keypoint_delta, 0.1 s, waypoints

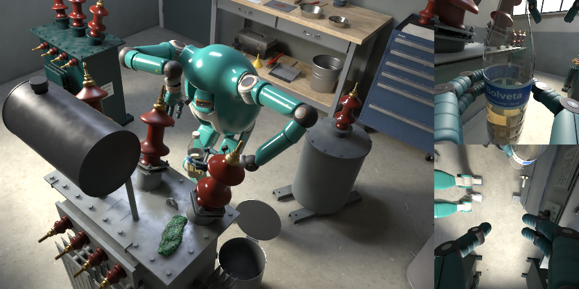R -127 948 1260, 0 100 -1, -46 -1 -89, 45, tips 0 -32 146, 12 31 147, -12 30 147. L -24 1062 1152, -99 1 11, 11 0 99, 58, tips 0 39 145, 12 -36 146, -12 -36 146. Camera 1996, 4 65 76, 100 -6 0

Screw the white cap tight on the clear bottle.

R498500501500500501500501501t500500500i500500500m500500500 L511420472484498430516499459t500477495i500518497m500518496
